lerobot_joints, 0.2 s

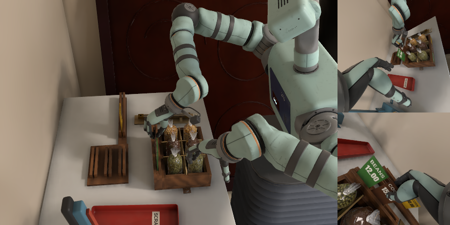R joints 118 37 -91 109 91 -95 126, 514 23 136, 8 -9 -99, 99 9 8, 0, tips 13 31 105, 17 45 105, 4 44 106. L joints 75 117 -40 131 141 -65 13, 396 268 250, 1 0 -100, -71 71 -1, 81, tips 13 10 103, 18 -89 104, 3 -89 106. Torso joints 166. Base. Camera 545 837 923, -7 -76 -65, -100 9 0
{"right_j1.pos": 118.3, "right_j2.pos": 36.6, "right_j3.pos": -91.3, "right_j4.pos": 108.8, "right_j5.pos": 90.7, "right_j6.pos": -95.4, "right_j7.pos": 125.6, "right_grip.pos": 0, "right_thumb_x.pos": 12.7, "right_thumb_y.pos": 31.5, "right_thumb_z.pos": 104.6, "right_index_x.pos": 17.5, "right_index_y.pos": 45.0, "right_index_z.pos": 105.1, "right_middle_x.pos": 3.8, "right_middle_y.pos": 43.7, "right_middle_z.pos": 106.1, "left_j1.pos": 74.6, "left_j2.pos": 116.7, "left_j3.pos": -40.3, "left_j4.pos": 131.2, "left_j5.pos": 141.1, "left_j6.pos": -64.6, "left_j7.pos": 13.3, "left_grip.pos": 100, "left_thumb_x.pos": 13.0, "left_thumb_y.pos": 10.2, "left_thumb_z.pos": 103.3, "left_index_x.pos": 18.0, "left_index_y.pos": -89.0, "left_index_z.pos": 104.3, "left_middle_x.pos": 3.5, "left_middle_y.pos": -89.1, "left_middle_z.pos": 105.7, "t1.pos": 166.1, "forward.pos": 0.0, "left.pos": 0.0, "turn_left.pos": 0.0}

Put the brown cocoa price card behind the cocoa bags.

{"right_j1.pos": 118.2, "right_j2.pos": 36.6, "right_j3.pos": -91.3, "right_j4.pos": 108.9, "right_j5.pos": 90.6, "right_j6.pos": -95.3, "right_j7.pos": 125.6, "right_grip.pos": 4, "right_thumb_x.pos": 12.7, "right_thumb_y.pos": 30.6, "right_thumb_z.pos": 104.5, "right_index_x.pos": 17.4, "right_index_y.pos": 47.6, "right_index_z.pos": 105.1, "right_middle_x.pos": 3.8, "right_middle_y.pos": 46.2, "right_middle_z.pos": 106.0, "left_j1.pos": 74.6, "left_j2.pos": 116.7, "left_j3.pos": -40.2, "left_j4.pos": 131.2, "left_j5.pos": 141.1, "left_j6.pos": -64.6, "left_j7.pos": 13.4, "left_grip.pos": 100, "left_thumb_x.pos": 13.2, "left_thumb_y.pos": 10.3, "left_thumb_z.pos": 103.6, "left_index_x.pos": 18.0, "left_index_y.pos": -89.0, "left_index_z.pos": 104.5, "left_middle_x.pos": 3.5, "left_middle_y.pos": -89.3, "left_middle_z.pos": 105.7, "t1.pos": 166.0, "forward.pos": 0.1, "left.pos": -0.1, "turn_left.pos": 0.0}
